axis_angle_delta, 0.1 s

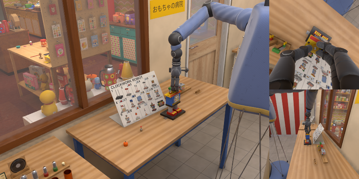R 573 -270 196, 0 0 -100, -17 99 0, 11, tips 0 -17 175, 15 16 177, -15 16 177. Base. Camera 20 1373 1000, 43 -80 -42, -89 -46 -5

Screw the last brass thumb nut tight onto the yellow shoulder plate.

position: 0.1 0.3 0.0; rotation: 0.03 -0.03 -1.00 5.0; gripper: 0.0; thumb: 0.0 2.6 -1.3; index: 0.0 -2.0 -0.9; middle: 0.0 -2.0 -0.9
base: 0.0 0.0 0.0
